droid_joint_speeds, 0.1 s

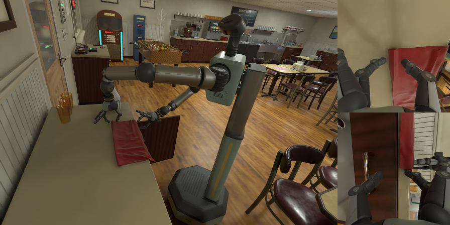R joints 39 13 -88 76 10 5 43, 517 233 860, 38 91 -17, 7 16 98, 50, tips 0 -35 145, 23 100 131, 0 33 146, -23 100 131. L joints 95 36 -117 56 -74 20 149, 630 383 931, -6 -5 -100, -79 -61 8, 34, tips 0 26 144, 23 -103 129, 0 -25 147, -23 -102 129. Torso joints 790. Camera -28 1111 1562, 31 -81 -49, -90 -41 11

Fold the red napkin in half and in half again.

[0.00, 0.00, 0.00, 0.01, 0.00, -0.01, -0.01, 0.61, 0.000, 0.000, 0.000, 0.000, 0.000, 0.000, 0.000, 0.000, 0.000, 0.000, 0.000, 0.000, -0.02, 0.00, 0.00, -0.01, 0.02, -0.01, 0.00, 0.73, 0.000, 0.000, 0.000, 0.000, 0.000, 0.000, 0.000, 0.000, 0.000, 0.000, 0.000, 0.000, 0.000]
